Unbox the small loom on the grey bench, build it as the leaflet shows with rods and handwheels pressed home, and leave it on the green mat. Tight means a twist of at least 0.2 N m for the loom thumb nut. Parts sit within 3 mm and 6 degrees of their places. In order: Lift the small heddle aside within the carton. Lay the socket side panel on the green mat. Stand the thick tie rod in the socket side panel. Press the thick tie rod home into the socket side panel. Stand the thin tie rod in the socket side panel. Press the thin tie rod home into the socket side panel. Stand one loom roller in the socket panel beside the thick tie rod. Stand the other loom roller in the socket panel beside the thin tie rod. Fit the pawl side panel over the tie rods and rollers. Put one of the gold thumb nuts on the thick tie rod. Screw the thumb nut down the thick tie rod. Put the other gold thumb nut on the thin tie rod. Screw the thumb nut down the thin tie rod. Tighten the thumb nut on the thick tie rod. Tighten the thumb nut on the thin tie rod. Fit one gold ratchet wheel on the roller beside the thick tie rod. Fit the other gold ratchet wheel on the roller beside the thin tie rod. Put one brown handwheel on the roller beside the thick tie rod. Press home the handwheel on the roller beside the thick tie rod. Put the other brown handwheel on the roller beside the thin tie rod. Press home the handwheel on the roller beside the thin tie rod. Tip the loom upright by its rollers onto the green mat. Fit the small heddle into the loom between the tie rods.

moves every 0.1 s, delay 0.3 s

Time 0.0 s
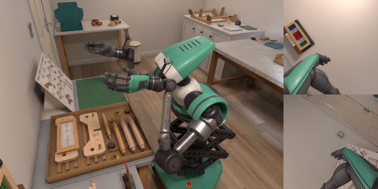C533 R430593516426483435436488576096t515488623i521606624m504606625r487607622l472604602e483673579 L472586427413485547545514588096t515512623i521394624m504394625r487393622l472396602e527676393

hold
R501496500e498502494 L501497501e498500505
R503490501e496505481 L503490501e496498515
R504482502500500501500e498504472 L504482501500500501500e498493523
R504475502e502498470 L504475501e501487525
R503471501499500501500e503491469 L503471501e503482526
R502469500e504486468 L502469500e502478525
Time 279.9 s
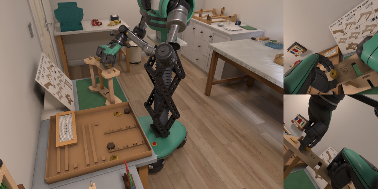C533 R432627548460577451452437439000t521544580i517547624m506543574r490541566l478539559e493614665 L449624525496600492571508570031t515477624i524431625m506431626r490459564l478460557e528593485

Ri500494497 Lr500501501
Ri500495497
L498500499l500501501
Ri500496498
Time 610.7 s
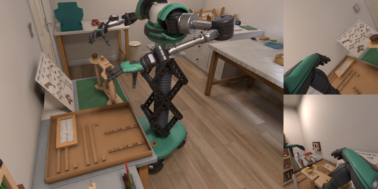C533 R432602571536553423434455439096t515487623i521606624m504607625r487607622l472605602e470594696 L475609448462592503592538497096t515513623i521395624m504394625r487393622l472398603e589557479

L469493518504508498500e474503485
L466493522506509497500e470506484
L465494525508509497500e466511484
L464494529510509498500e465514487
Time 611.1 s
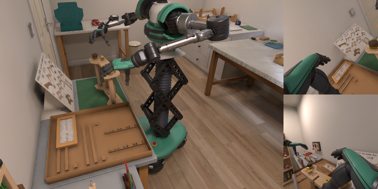C533 R432602570536553423434456439096t515487623i521606624m504607625r487607622l472605602e470594696 L465606454465593510593536489096t515513623i521395624m504394625r487393622l472398603e580557474

L464496532512509499500e465520488
L466497532515508499500e465525490
Re500500500 L470498530518506499500e467532493
L475500527520504498500e472539498
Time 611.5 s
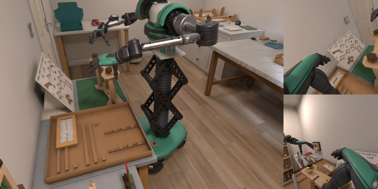C533 R432603570536553423434456439096t515488623i521606624m504607625r487607622l472605602e470594696 L450605466471592527592534482096t515513623i521395624m504394625r487393622l472398603e566563468

L482505521523502497500e475544502
L487504513525500498500e481546507
L495510505526498497500e487547511
L502515497527496496500e494548516
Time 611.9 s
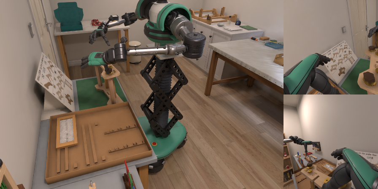C533 R432602571536553423434456439096t515488623i521606624m504607625r487607622l472605602e470594696 L440604478476581553592536486096t515513623i521395624m504394625r487393622l472398603e554578466

L510521489528494496500e499548520
L517526483528492495500e505546524
L524532479527491494500e510542526
L530535477525490494500e514538527
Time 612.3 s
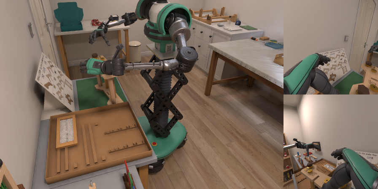C533 R432602571536553423434456439096t515488623i521606624m504607625r487607622l472605602e470594696 L440610479476557579594534504096t515513623i521395624m504394625r487393622l472398603e551597472

L536537476524489494500e516533528
L539538478522489493500e517528528
L540537481520490494500e517522526
L539534484517491495500e516518523
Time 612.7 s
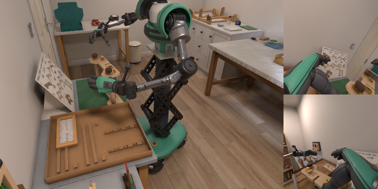C533 R432603570536553423434456439096t515488623i521606624m504607625r487607622l472605602e470594696 L452623470467527590594520528096t515513623i521395624m504394625r487393622l472398603e556613483

L536529487515492496500e514514520
L531523491512494496500e512510516
L524517494508495497500e509506512
L515510496505497498500e505504508
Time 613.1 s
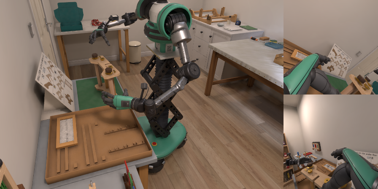C533 R432602570536553423434456439096t515488623i521606624m504607625r487607622l472605602e470594696 L467637463456507589590503544096t515513623i521395624m504394625r487393622l472398603e563621493

L507504498
hold
hold
hold
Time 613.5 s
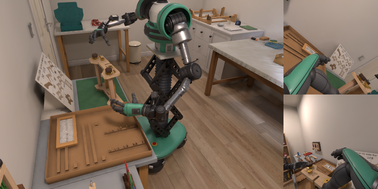C533 R432602571536553423434455439096t515488623i521606624m504607625r487607622l472605602e470594696 L475642461451500587587496549096t515513623i521395624m504394625r487393622l472398603e566623497

hold
hold
hold
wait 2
L500500500
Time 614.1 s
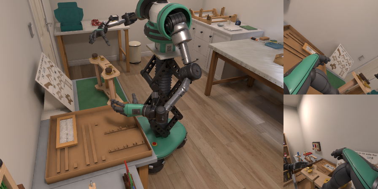C533 R432602571536553423434456439096t515488623i521606624m504607625r487607622l472605602e470594696 L475642461452500588587496548096t515513623i521395624m504394625r487393622l472398603e566623497

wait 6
R490500506499501497500t500503501i500497501m500496500r500497500l500498501 L496503509t500497501i500502501m500503500r500503500l499500500
R479500512498501494500t500506501i500494501 L491506520t500494502m500504501l500502501
R467501519497501489500i500495501m500499500r500495500l500497502 L486511532t500496501i500504501m500506500r500504499
R461504523496502486500t499510502i500493502m500498501r500493500l501495503e499508494 L483513539t500495500i500506500m500505500r500503499l500502501
R459515523495503483500t499503500i500496500m500497500r500499500l500501500e499512492 L481515544t500495500i500506500m500505500r500504500
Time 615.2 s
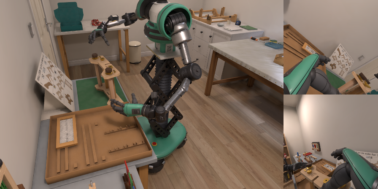C533 R428602573537551422432457440096t516491624i521603625m504604625r487604622l472603603e470595696 L473643465452500588588496548096t515510624i521396625m504396625r487396622l472400604e566624499

R464527520494503482500t500505500i500495500m500495500r500496500l500498501e500518488 L480515545501499500500t500496501i500501500m500501500r500507500l500502501
R476542514494502482500m500495500r500496500l500496502 L481512542t500491501i500504501m500504500l500502501
R487550507495503483500t500504500i500496500m500495500 L482508536t500495500i500506500m500505500r500503500l500504502
R494556503495503482500t500504500i500496500m500495500r500496500l500496502e513534479 L486504527t500492499i500511500m500510500r500506500l500508503
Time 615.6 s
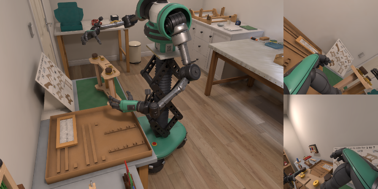C533 R413608581544536418422470445085t515498625i521595625m504600625r488600622l472600605e470600692 L465649482451500587587496549087t515504625i521402625m504402625r487402622l473403606e568629508

R496556502495503482500t500504500i500495500m500495500r500496500l500496502e514535475 L490501519t500492499i500509499m500512500r500511500l500511502
R496556502495503482500t500504500i500496500m500495500r500496500l500496502e513533472 L495500510t500490500i500511500m500512500r500512500
R497555501495502483500t500504500i500495500m500495500r500496500l500496502e511528471 Lt500499500i501500500m500501500r500507500l500503500
R501547495496502485500t500504500i500495500m500495500r500495500l501495501 L500500500t500494500i500503500m500501500r500506500l500503500
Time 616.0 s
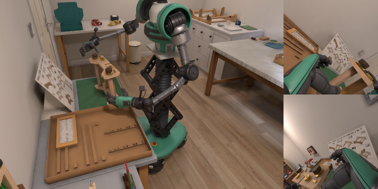C533 R409628584548517414415486450074t515503625i521590625m504594625r488594622l472594607e474613684 L459651494451500587587496549066t515493624i521413625m504412625r487411621l473413609e567631514

R504536489497502489500t500506500i500495500m500493500r500493500l500493501 Lt500497500i500504500m500505500
R507519485499501494500t500509500i500495500m500489500r500489500l500495500 Lt500496500i500505500m500505500
R508507485500500497500t500504500i500495500m500495500r500495500l500495500 Lt500500499i500501500m499500500
R506500490t500503500i500496500m500495500r500495500l500496500 Lt500493500i500503500m500501500
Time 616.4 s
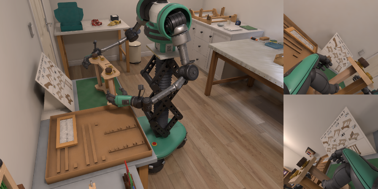C533 R409647582547501412412501453063t515508625i521584625m504587625r488587622l473587609e478623673 L459651495451500587587496549054t515487625i521419625m504418625r487420622l473418609e567631515

Rt500503500m500499500 Lt500499500i500501500m500502500
Rt500514498i500493499m500495499 Lt500496500i500503500
Rt499500500i500499500m499500500 Lt500502500i500499500
R501500500t500499500i500499500m500498500r500497500l500498500 L500500501t500499500i500503500m500503500r500503500l500502500
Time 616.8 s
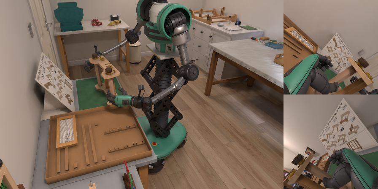C533 R411649578547500412412504453051t515514625i521579625m504580625r488579622l472581609e479624671 L459651495451500587587496549047t515483624i521422626m504421625r487421622l473419609e567631515

R506501496t500499500i500499500m500500501l500497500 L498500507500500499500t500498500i500502500m500501500l500503500
R512503491t501508499i500496500m500498500r500497500l500497500 L496500515t500493499i500504499m500501499r500504500l500504500
R516503485t500499500i501500500m499500500l500498500 L493499520t499500500i500501500m500501500r500502500e504501506
R515502483t500503500i500498500m500498500 L491500521t500497500i500503500m500502500e503501506
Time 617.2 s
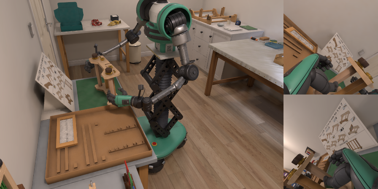C533 R412649578547500412412504453044t515517624i521576625m504578625r488577622l472579609e479624671 L459651495451500587587495549044t515482624i521424626m504423625r487423622l473421609e568631515

R513500482t500498501i500501500m500497500 L491500518t500502500i500500501
R510500484 L492500515t500498500i500501500m500501500
R507499488m500499500 L494500511t500502500i500499500m500501500
R504500492 L495499508
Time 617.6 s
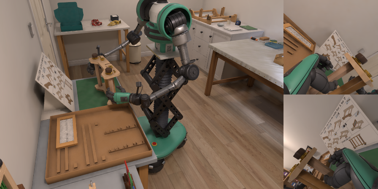C533 R418650571547500412412504453039t515521624i521574625m504575625r488575622l472577609e482626671 L455651503451500587587495549039t515479624i521427626m504425625r487425622l473423609e568632518

R502500496i500499500 L497499504
hold
hold
Rt500506500i500496500m500495500r500494500l500495500 L501500500t500496500i500505500m500504500r500505500l500504500
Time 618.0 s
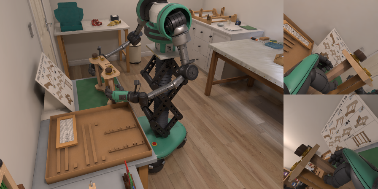C533 R420650567547500412412504453040t515519625i521575625m504574625r488575622l472577609e482627669 L453651507451500587587495549040t515481624i521426626m504426625r487425622l473423609e568632519

Ri500496500
Rt500506500i500496500m500495500r500494500l500495500 Lt500496500i500506500m500504500r500505500l500504500
Rt500505500i500496500m500495500r500494500l500495500 Lt500496500i500506500m500504500r500505500l500504500
Rt500505500i500496500m500495500r500494500l500495500 Li500506500m500504500r500505500l500504500
Rt500500499i500496500m500500499r500494500l500495500 Lt500497500i500500499m500504500r500505500l500505500
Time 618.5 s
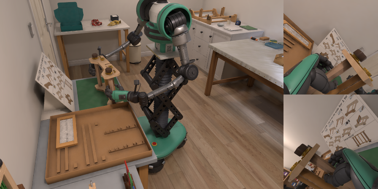C533 R420650567547500412412504453031t515524625i521571625m504570625r488570622l472573609e482627669 L453651507451500587587495549033t515478624i521430626m504429625r488429622l473427609e568632519

Rt500504499i501500500m500499499r500498499l501496500 Lt500501500m500504500r500505500l500505500
Rt500510497i500499499m500498499r500498499 Li500499500m500502500r500501500l500505500
Rt501514497i500497499m500496500r500498499 Lt500495499i500504500m500500499r500501500l500504500
Rt501514497i499495499m500496499l500499500 Lt501490498i500507499r500501499
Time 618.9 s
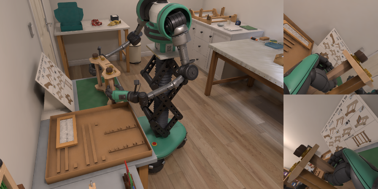C533 R420650567547500412412504453028t515524625i521567625m504568625r488565622l472567609e482627669 L453651507451500587587495549027t515476624i521433625m504433625r487435622l472432609e568632519

Lt501487497i500508498m500501499r500502499
Lt501489498i500506499m500502500
Ri500495499 Lm500503500
hold
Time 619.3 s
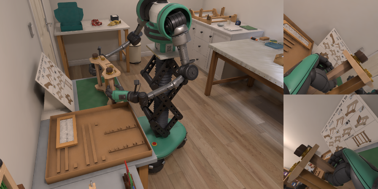C533 R420650568547500412412504453026t515527624i521568625m504568625r487566622l473565609e482627669 L453651507451500587587495549026t515475624i521435625m504433625r487435622l472437609e568632519

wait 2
Rt500506499i500498500m500498500r500498499 Lt500495499i500503499m500501499r500501500
Rt499500500i499500500m500499500r500499500 Lt500500499i500499500m500500499r500500501
Rt500499500i500501500m500501500r500501500l500501500 Lt500501500m500499500r500499500l500499500
Rt500499500i500502500m500502500r500502500l500502500 Lt500501500i500498500m500498500r500498500l500498500
Rt500499500i500503500m500503500r500503500l500503500 Lt500502500i500498500m500497500r500497499l500497500
Rt500498500i500503500m500503500r500503500l500504500 Lt500503500i500497500m500497500r500497500l500496500
Rt500497500m500503500r500504500l500504500 Lt500503500i500495500m500496500r500495500l500494500
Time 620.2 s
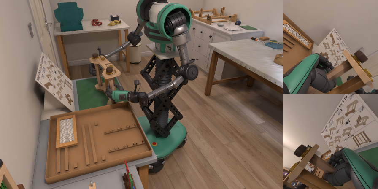C533 R420650568547500412412504453029t515525625i521568625m504568626r487567622l473565609e482627669 L453651507451500587587495549028t515476624i521433626m504433625r487434622l472437609e568632519

Lr500495500l500491500
Rt500498500r500503500l500505500 Lr500497500
Rl500505500
R501499498 L499499502501499500500
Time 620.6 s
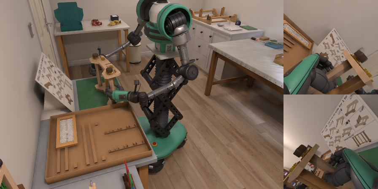C533 R420650567547500412412504453034t515522625i521572625m504572626r487571622l472569609e482627669 L453651507451500587587495549035t515479624i521429626m504429625r487429622l472431610e568632519

R503499495 L497499505
R504500495t500507500i500495500m500494500r500494499l500495500 L497500506t500495501i500506500m500504501r500506500l500504500
Rl500496500 L498500503
Rt500507500i500495500m500494500r500494500l500495500 Lt500495500i500506500m500505500r500506500l500505500
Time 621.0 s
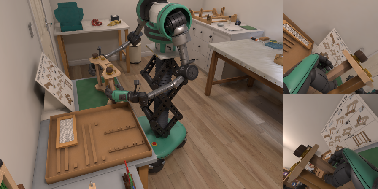C533 R420650567547500412412504453036t515521625i521572625m504573626r487573622l472574609e482627669 L453651507451500587587495549037t515479624i521427626m504428625r487427622l472425609e568633520

Rt500506500i500495500m500494500r500495500l500495500 Lt500494500i500506500m500506500r500506500l500505500
Rt500501500i500495500m500494500r500501500l500495500 Lt500497500i500506500m500506500r500501500l500505500
Rt500503499i500499500m500498499r500499500l500494500 Lt500499500i500502500m500506500l500506500
R500499500t501508498i500498499l500495500 Lt501493498i500503499m500500499r501502499l501507500
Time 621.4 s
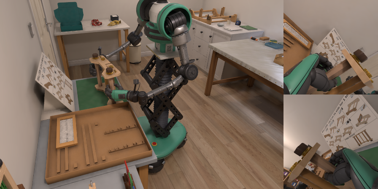C533 R421650566547500412412504453024t515527625i521566626m504566626r487567622l472569609e483627669 L452651508450500587587495549026t515475625i521434626m504433625r487433622l472430610e568633520

Rt501513496i500496498m501498498 Lt501488497i500505498m500500499
Rt501515496i500494498m501496498r501497499 Lt501485496i499506498m500501498
Rl501498499 Lm500503498
Rt501513497 L501499500501500499500m500503499l500502499
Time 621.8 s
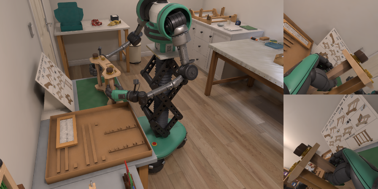C533 R421650566547500412412504453022t515528625i521565625m504565626r487567622l472563610e483627669 L452651508451500587587495549024t515475625i521436626m504435626r487434622l472438610e568633520

Rm500497499r500498500 Li500506498
Ri500495499r500499500l501499500
L500500500500500500500
hold
